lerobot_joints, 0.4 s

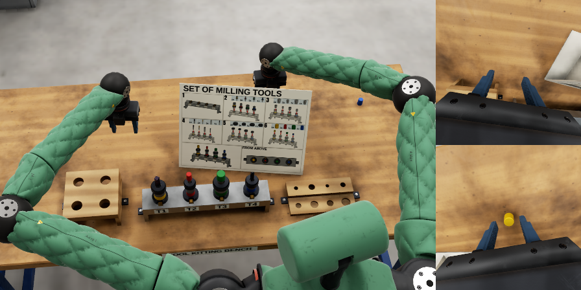R joints 101 14 -116 71 -72 72 48, 929 22 840, 0 0 -100, 8 -100 0, 47. L joints 120 70 -121 104 -81 84 26, 723 517 951, 0 0 -100, -8 -100 0, 59. Torso joints 564. Base. Camera -387 272 2426, 57 -3 -82, -5 -100 0
{"right_j1.pos": 100.9, "right_j2.pos": 13.8, "right_j3.pos": -115.7, "right_j4.pos": 71.3, "right_j5.pos": -72.3, "right_j6.pos": 71.6, "right_j7.pos": 47.7, "right_grip.pos": 43, "left_j1.pos": 120.4, "left_j2.pos": 69.9, "left_j3.pos": -121.5, "left_j4.pos": 104.3, "left_j5.pos": -81.4, "left_j6.pos": 84.4, "left_j7.pos": 26.4, "left_grip.pos": 54, "t1.pos": 564.1, "forward.pos": 0.0, "left.pos": 0.0, "turn_left.pos": 0.0}

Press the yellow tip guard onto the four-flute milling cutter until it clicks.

{"right_j1.pos": 99.5, "right_j2.pos": 13.5, "right_j3.pos": -116.1, "right_j4.pos": 70.9, "right_j5.pos": -73.2, "right_j6.pos": 70.3, "right_j7.pos": 47.8, "right_grip.pos": 43, "left_j1.pos": 120.5, "left_j2.pos": 70.0, "left_j3.pos": -121.5, "left_j4.pos": 104.4, "left_j5.pos": -81.5, "left_j6.pos": 84.4, "left_j7.pos": 26.4, "left_grip.pos": 54, "t1.pos": 564.1, "forward.pos": 0.0, "left.pos": -0.1, "turn_left.pos": 0.0}
